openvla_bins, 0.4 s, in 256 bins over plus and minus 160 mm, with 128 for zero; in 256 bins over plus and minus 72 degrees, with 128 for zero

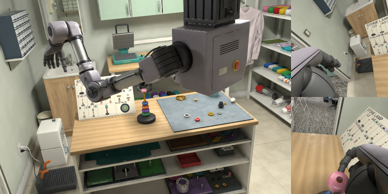R -9 -34 1768, -2 100 5, -94 -3 33, 22, tips 16 21 108, 23 71 110, 5 44 66, -12 42 59, -28 39 53. L -425 -147 1311, 8 91 41, 64 27 -72, 96, tips 15 12 123, 26 -105 124, 5 -106 125, -16 -106 122, -40 -102 103. Base. Camera 901, -8 -91 -41

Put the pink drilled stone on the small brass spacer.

131 165 144 128 128 128 17 128 128 128 128 128 128 128 128 129 128 128 129 128 128 129 128 128 128 128 128 128 255 128 128 128 128 128 128 128 128 128 128 128 128 128 128 128 128 128 128
